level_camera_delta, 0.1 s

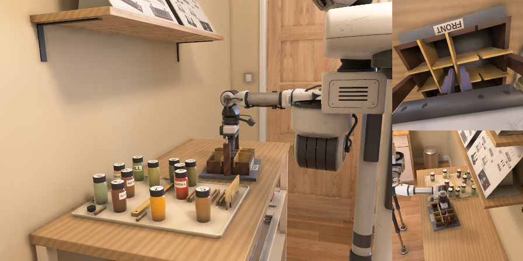R 132 352 1299, 0 100 0, -26 0 -97, 14. Base. Camera 422, -1 19 98, 100 4 0

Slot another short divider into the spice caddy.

R500500500500500500504 B500500500
